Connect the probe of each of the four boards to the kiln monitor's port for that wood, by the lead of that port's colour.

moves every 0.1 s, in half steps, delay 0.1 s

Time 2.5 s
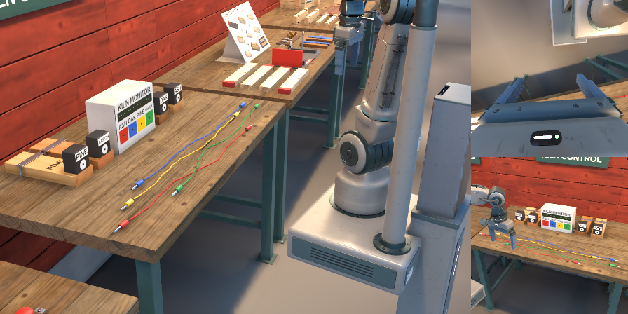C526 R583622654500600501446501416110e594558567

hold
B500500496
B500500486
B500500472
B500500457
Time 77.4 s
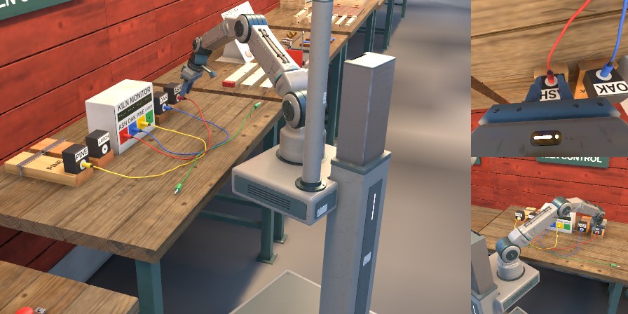C526 R447692806463591518456500410032e513606726

R569484509500540500500
R572502512500540500500
R572504512500540500500
R572504512502540499500
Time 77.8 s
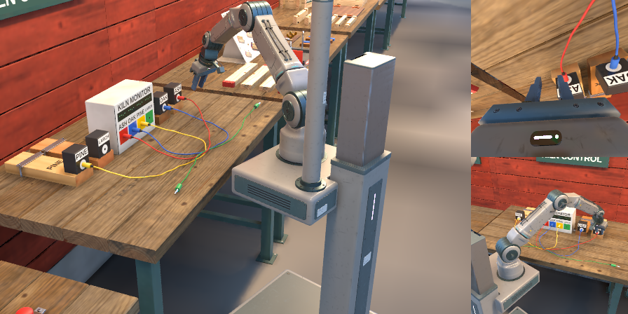C526 R460687807469591528433500426032e516596721

R573504513500540497500
R572504512499540498500
R572504512500540500500
R572504512500540500500
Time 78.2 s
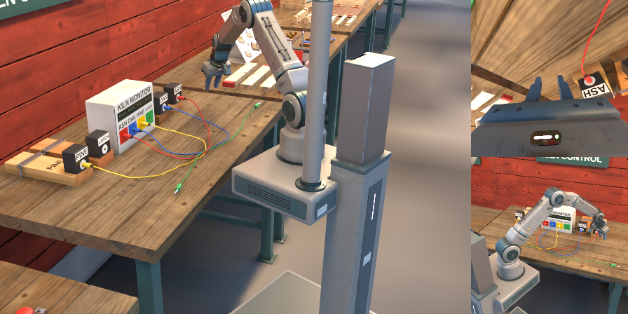C526 R475688809478591536414500448032e516592717

R572502512502540499500
R573504510502540499500
R573504510500540500500
R573504510500540500500
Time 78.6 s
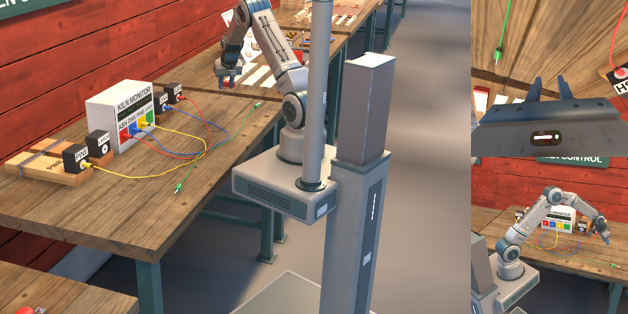C526 R490688812489591541403500475032e515590714

R573504510499540498500
R572508509500540497500
R572514509502540499500
R570528507500538500500
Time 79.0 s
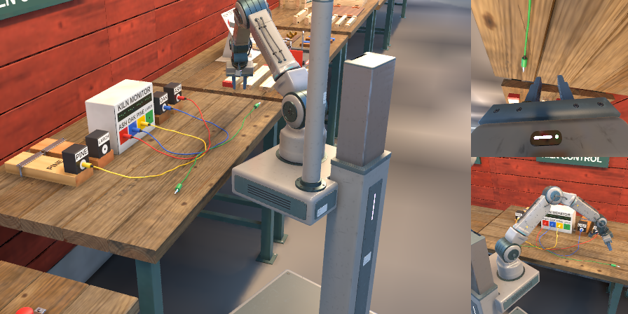C526 R505689814501591542400500503032e512591714

R568540507500536500500
R555544505500530500500
R540538503502522499500
R521522500502512499500
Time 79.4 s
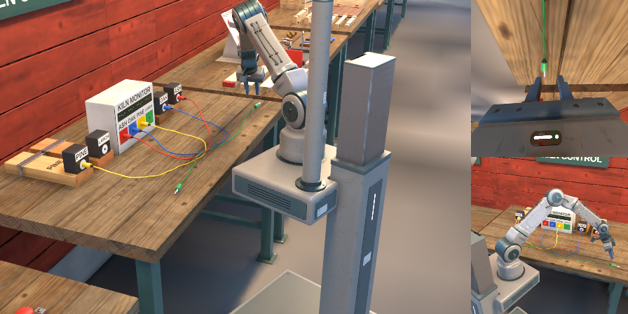C526 R519697815512591540404500528032e510596717

R507510499
hold
hold
hold
R501514504500504500500
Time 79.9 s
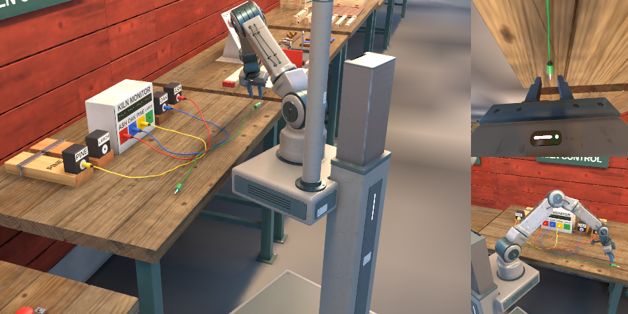C526 R521700815514590540406500533032e509598718

R502528511500506500500
R502542514499508498500
R502546514500506500500
R502542509500504500500
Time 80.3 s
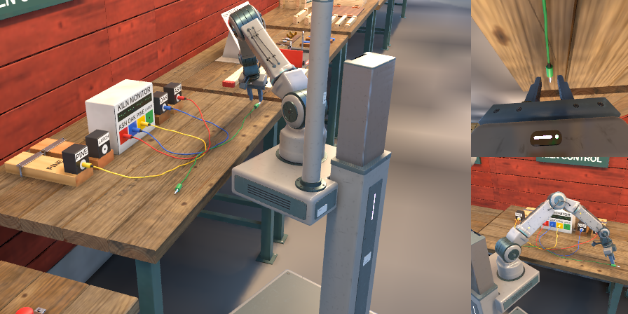C526 R522705817516591539407500537032e507603721

R503532503
R500520500
R499514498
hold
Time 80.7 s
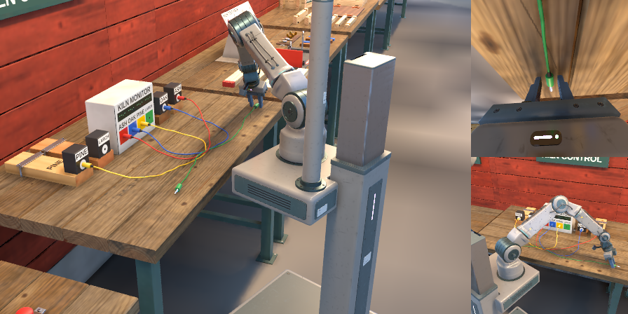C526 R522712818517591539408500538032e507608724

hold
hold
R500504500500500500468
hold
hold
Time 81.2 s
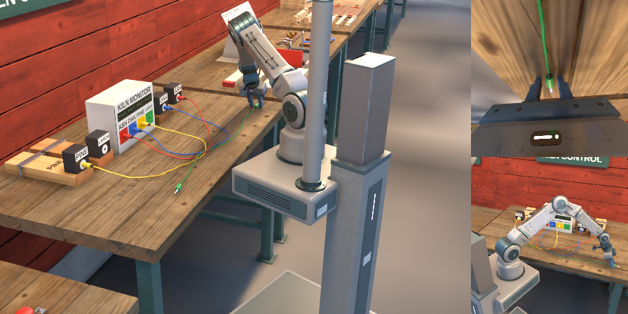C526 R522712818516590540408500538021e507608724

hold
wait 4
R502484499497494500500
R499460498497488500500
R492430497500478500500
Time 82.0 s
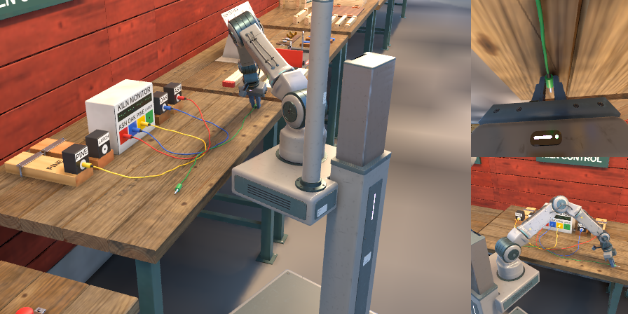C526 R522711818516591539407500537014e507607724

R481416493500470500500
R461418483500466500500
R442432471498464501500
R422450460500462500500
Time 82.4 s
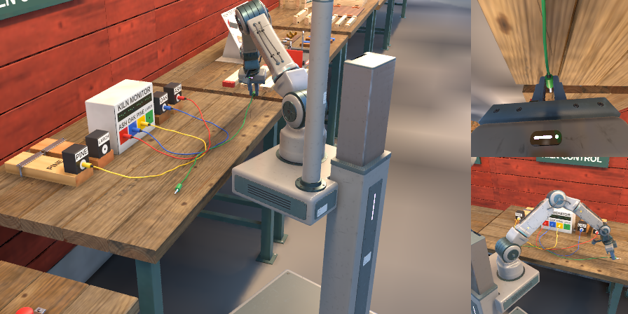C526 R518696816508591542402500519014e513595718

R414462453500462500500
R408472447500462500500
R409474445498464501500
R410480438498464501500
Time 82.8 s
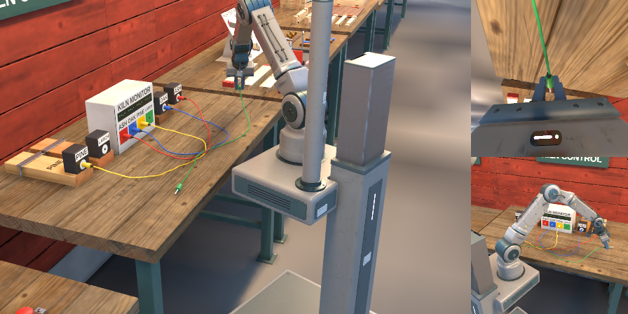C526 R501687807497591542400500492014e515586710

R414486432498462501500
R417492427500462500500
R420496424500464500500
R423502419500464500500
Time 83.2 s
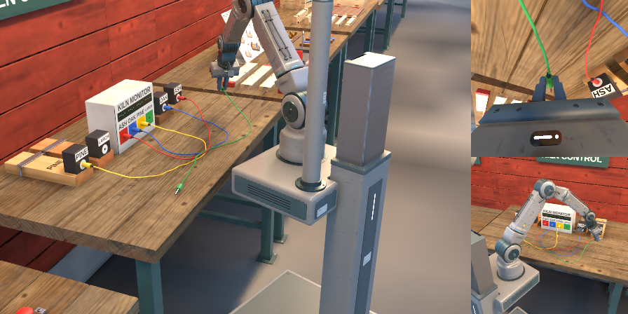C526 R481684792484591539407500463014e515579701

R429506416498464501500
R432508413498466501500
R433510412498466501500
R434514409500466500500
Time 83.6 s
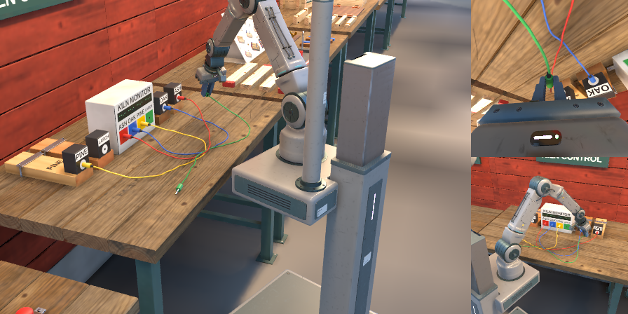C526 R467685777476591535418500443014e516576698

R435514411500466500500
R436514409499466498500
R436514409497466500500
R434518416498468501500
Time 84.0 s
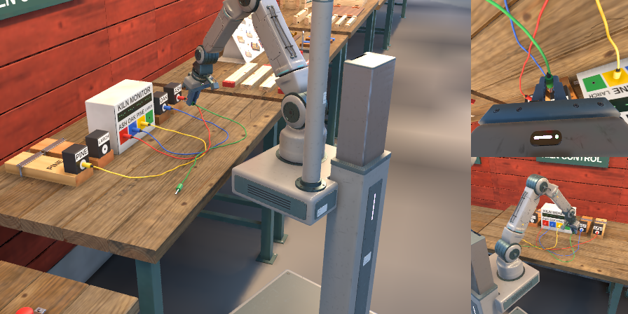C526 R454688758469591528434500425014e515575694

R432522426498468501500
R429532453500468500500
R432538480500472500500
R445538501500480500500
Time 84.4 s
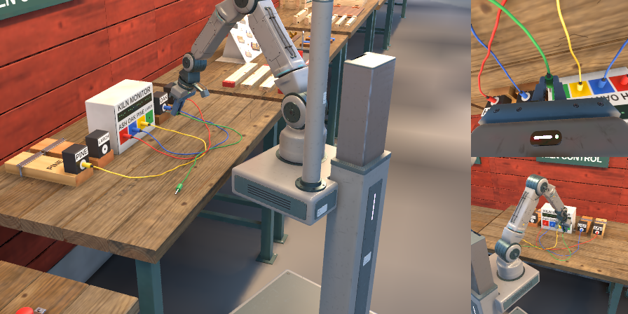C526 R439692743463591520453500412014e510577694

R460528509498486501500
R478516506
R493506504
hold
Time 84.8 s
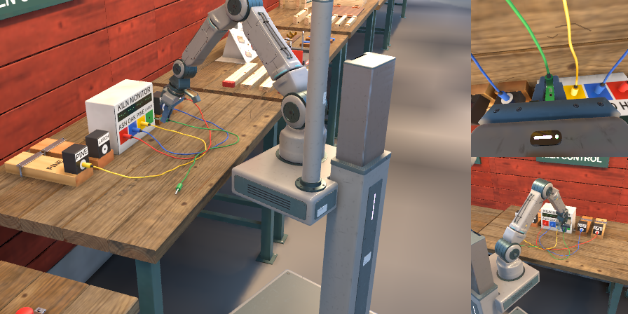C526 R430699744461591515463499407014e506584701

hold
hold
R495500504
R488498508
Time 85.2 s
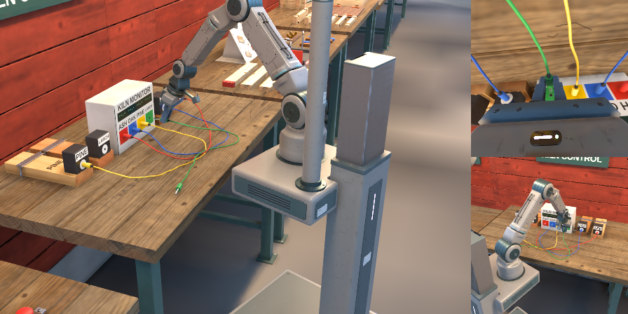C526 R430699744461591515463499407014e506584701

R484500509
R481498509e483508493
R480500507e482510495
R475500508
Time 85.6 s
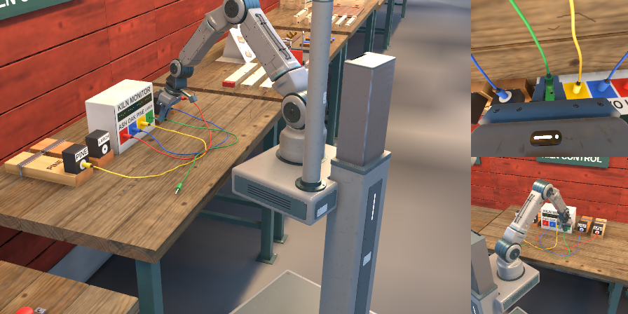C526 R427698746461591515463499407014e504586701

R477500510
R472498511
R472498511503500500500
R469500514
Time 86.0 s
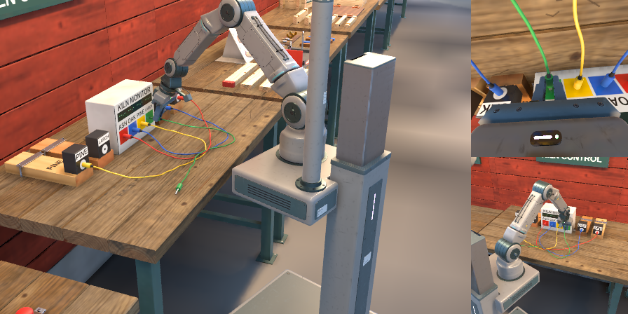C526 R422699748462591515463499407014e500588701

R468500512
R462498515
R471498512
R480498510501500504500
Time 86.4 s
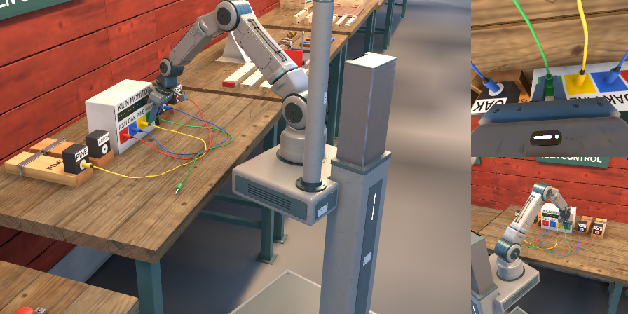C526 R419699749463592515463500407014e497591701

hold
R478498509
hold
R480498510
R481498509
R491498505
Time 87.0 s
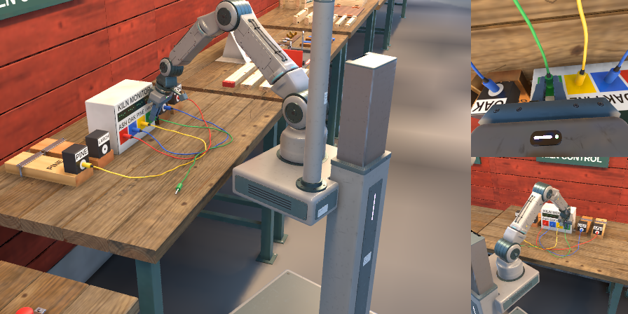C526 R419699749463592514463499407014e497592701

R501498502
R503498500
hold
hold
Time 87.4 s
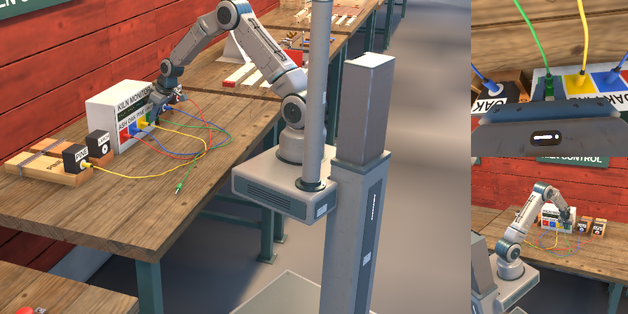C526 R419699749461591515463500407014e498591701

R502496499501500502518
hold
R503496500
hold
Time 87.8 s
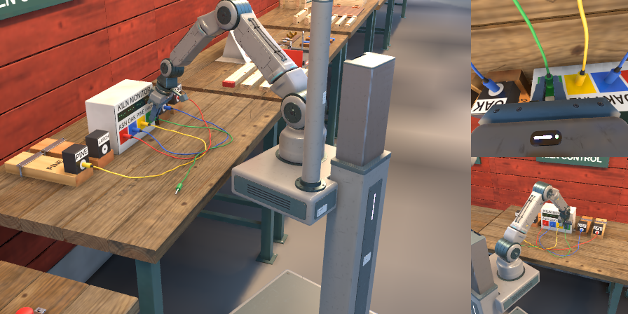C526 R419699749461591515463500407014e498590701

R502496499
hold
hold
hold
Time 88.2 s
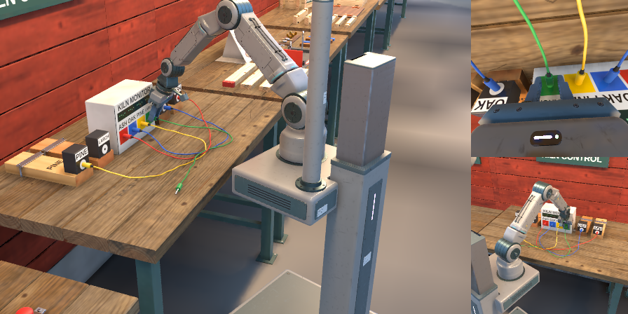C526 R419698749461591516463500407032e498590701

hold
hold
R507482496500494500500
R518460490500488500500
R530442474500478500500
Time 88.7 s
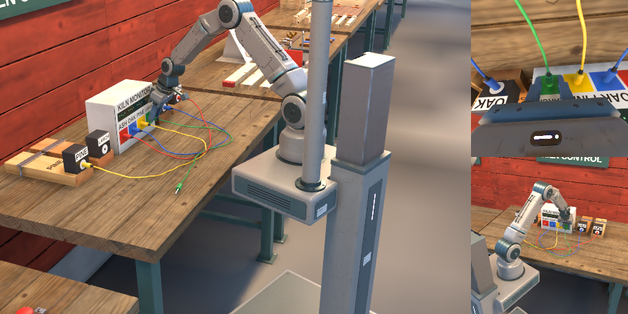C526 R421695748460591514467500406032e501588701

R535440455500468500500
R533460434498464501500
R528482420497462500500
R524500409499460498500
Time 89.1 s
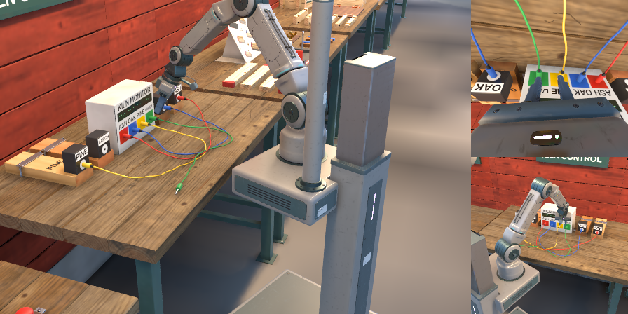C526 R427687738458590506487500401032e510581700

R523502408500460500500
R523502408498460501500
R524502409497462500500
R526504408499462498500
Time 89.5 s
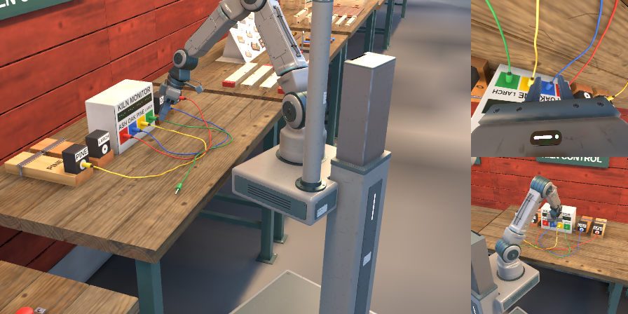C526 R431687719458591494515500401032e517577699

R526502408500460500500
R526502408498460501500
R526502411498460501500
R527502410500462500500
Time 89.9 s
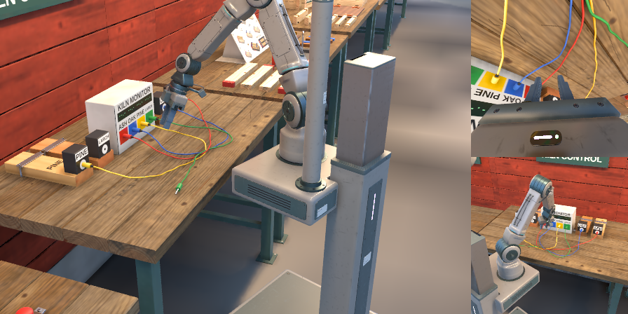C526 R436688700461591482542500409032e521575699

R526502408500462500500
R526504408499460498500
R527504410499460498500
R527502410500460500500
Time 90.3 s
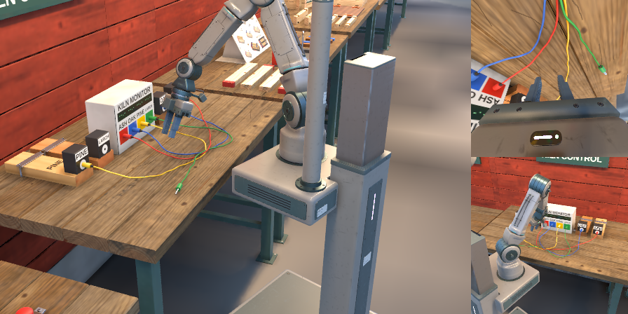C526 R442688681468591473566500425032e523573697

R527502410498462501500
R528502411497462500500
R528504411499460498500
R528506411500460500500
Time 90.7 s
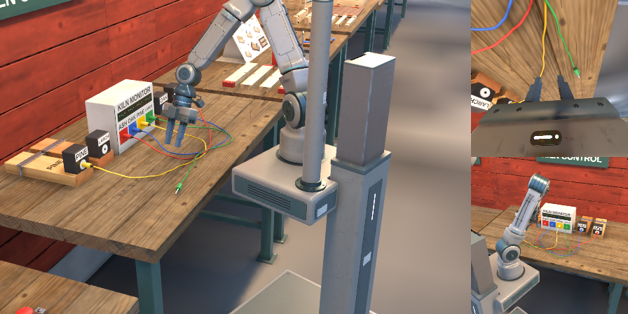C526 R447689663477591465584500445032e521573696

R528514414500462500500
R526528421500462500500
R524540431500464500500
R519544446499470498500
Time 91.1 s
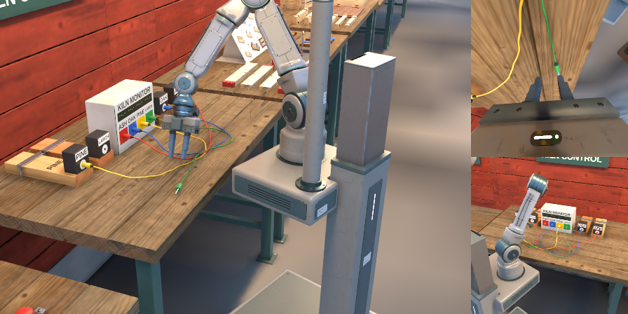C526 R453694644489591460596500474032e512576694

R515536463497478500500
R508522482
R503508495500496500500
hold
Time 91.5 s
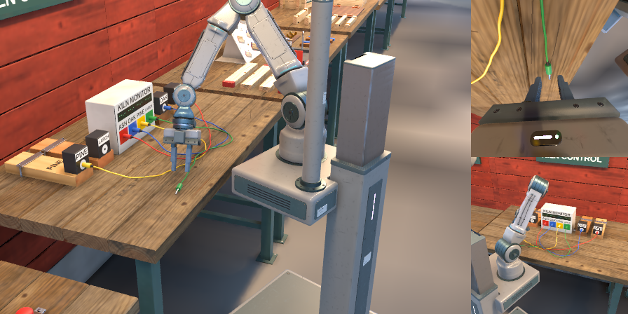C526 R455700639493590458599500483032e507580695

hold
hold
R498514494
R495528486
R493542480500498500500
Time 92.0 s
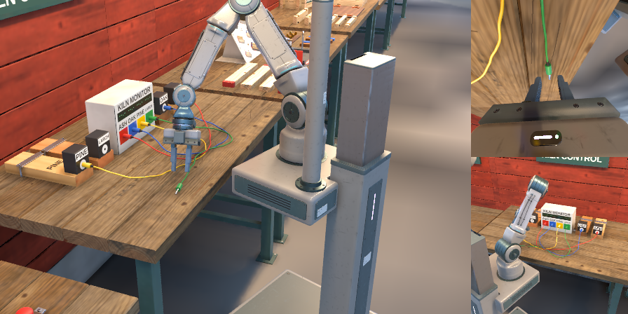C526 R455700638493591458599500484032e506580695

R494546481
R498542489
R499534496
R500522500
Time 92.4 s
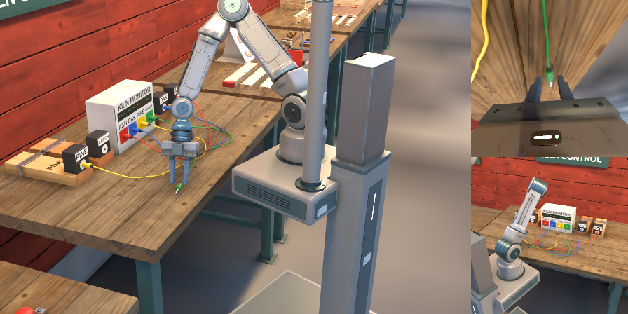C526 R454709635494590458599500484032e497586693

R500514500
R500506500
hold
hold
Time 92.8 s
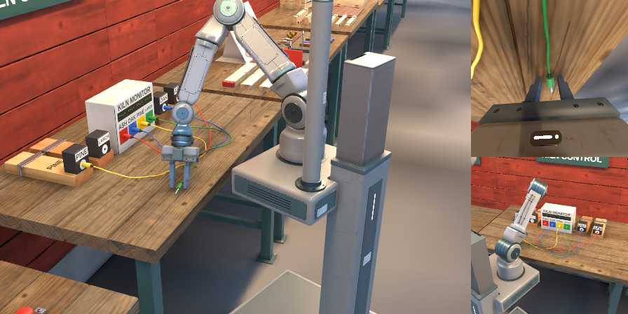C526 R453712635493590458599500484032e495588693

R500502500500500500468
hold
hold
hold
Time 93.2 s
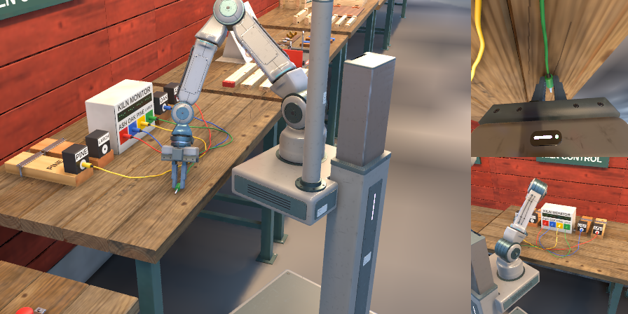C526 R453712635493590458599500484014e495588694

hold
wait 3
R503480500502506499500
R500454500502514499500
R494426502500524500500
